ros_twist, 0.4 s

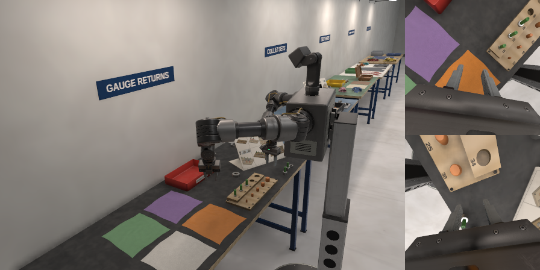R 316 -279 106, 0 1 -100, 96 -27 0, 48. L 503 232 213, 12 -33 -94, -94 -35 0, 42. Base. Camera -165 1491 985, 46 -82 -34, -88 -47 -5

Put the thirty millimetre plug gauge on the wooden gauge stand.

right_twist: {linear: {x: -0.124, y: -0.127, z: -0.032}, angular: {x: 0.00, y: 0.00, z: 0.05}}
right_gripper: {position: 0.048}
left_twist: {linear: {x: 0.000, y: 0.000, z: 0.000}, angular: {x: 0.00, y: 0.00, z: 0.00}}
left_gripper: {position: 0.042}
cmd_vel: {linear: {x: 0.000, y: 0.000}, angular: {z: 0.000}}
